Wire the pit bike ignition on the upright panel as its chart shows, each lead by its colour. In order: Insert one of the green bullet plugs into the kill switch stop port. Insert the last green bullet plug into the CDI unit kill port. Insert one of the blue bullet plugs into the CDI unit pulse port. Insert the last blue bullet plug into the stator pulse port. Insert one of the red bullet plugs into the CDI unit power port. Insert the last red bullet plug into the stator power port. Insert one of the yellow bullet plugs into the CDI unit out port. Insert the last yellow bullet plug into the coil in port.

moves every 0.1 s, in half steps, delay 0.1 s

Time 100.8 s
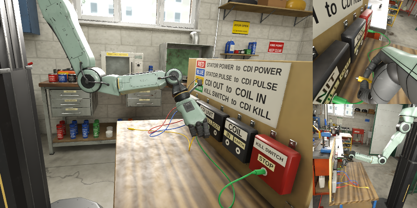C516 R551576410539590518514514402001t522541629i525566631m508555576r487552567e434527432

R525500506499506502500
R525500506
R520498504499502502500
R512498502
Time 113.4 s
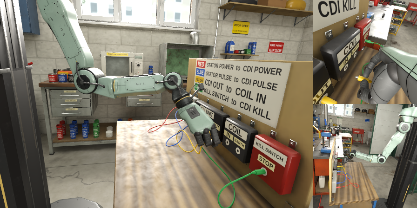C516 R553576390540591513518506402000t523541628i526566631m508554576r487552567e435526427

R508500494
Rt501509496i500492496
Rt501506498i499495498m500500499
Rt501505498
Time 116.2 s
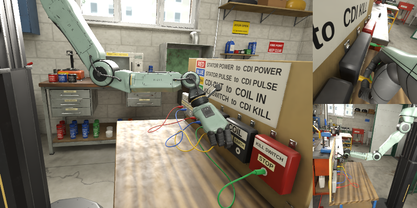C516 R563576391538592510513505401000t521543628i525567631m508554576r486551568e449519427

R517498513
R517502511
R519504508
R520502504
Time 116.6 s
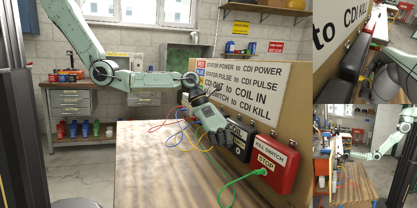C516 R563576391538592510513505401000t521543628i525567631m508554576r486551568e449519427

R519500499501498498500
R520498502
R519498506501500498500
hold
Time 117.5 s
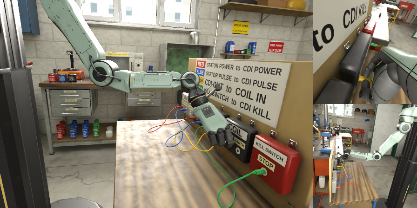C516 R564576391539591510513505401000t519543628i525568632m508554576r486551568e449519427

R494504500499500502500t501499500
R492504500t501499500i500500499
R494504498501500502500t501495500i500504499
R496500499t501491500i499509499m500499506r501498505
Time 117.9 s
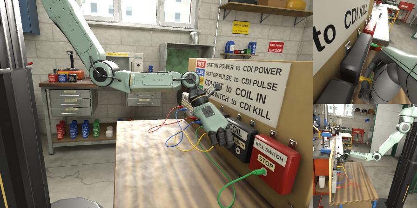C516 R563576391539592510513505401001t521541628i524570631m508554576r486551568e448520426

R494490498t501490501i499512499m500499507r501499506
R490478497t501495500i499507499m500500507r500499507
R482466497t501500500i500502500m500500507r500499506
R470456495t500502500i500499500m500500506r500499505
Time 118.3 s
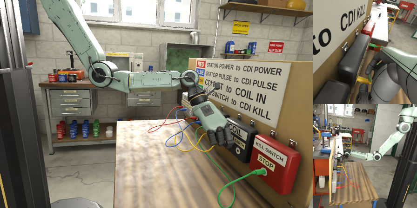C516 R561573391538592511513506401016t522532629i523581630m508553584r486549575e446521426

R455450491498492501500
R441450489498482501500i500499500m500500502
R427456485497470503500r500500501
R416460479495462503500
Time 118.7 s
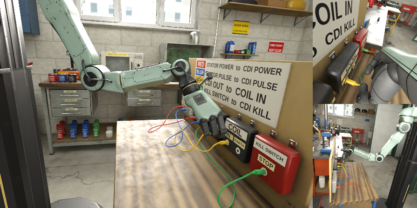C516 R550562389537592513522505403013t522534629i523579630m508553589r486549579e433527426

R412464480495456503500
R412464480495452503500
R428472483495458503500
R450482487496472501500
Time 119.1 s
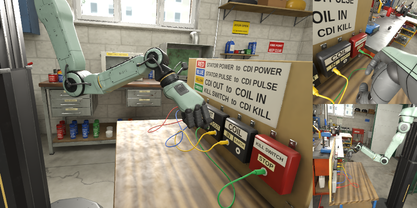C516 R531554385529594520553501415013t522534629i523579630m508553589r486549580e418531425

R475490494498486501500
R492496500499494502500
hold
hold
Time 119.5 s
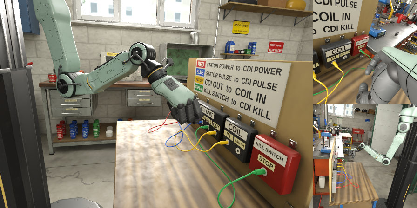C516 R526552384527594521561500421013t522534629i523579630m508553589r486549580e415532425

hold
hold
hold
hold
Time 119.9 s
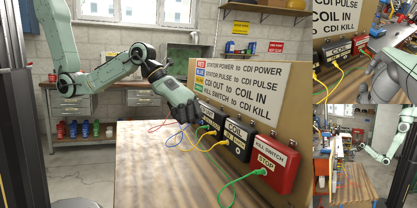C516 R526552384526594521561500421013t522534629i523579630m508553589r486549580e416532425

hold
hold
hold
hold
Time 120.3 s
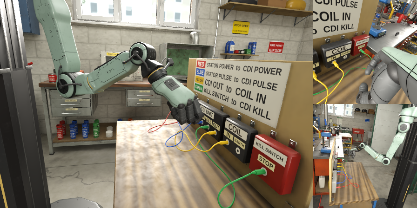C516 R526552384526594521561500421013t522534629i523579630m508553589r486549580e416532425

hold
hold
hold
hold
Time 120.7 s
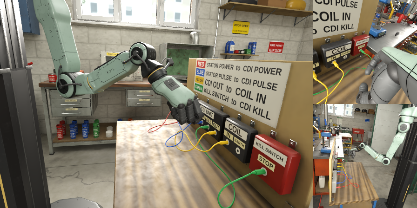C516 R526552384526594521561500421013t522534629i523579630m508553589r486549580e416532425

done
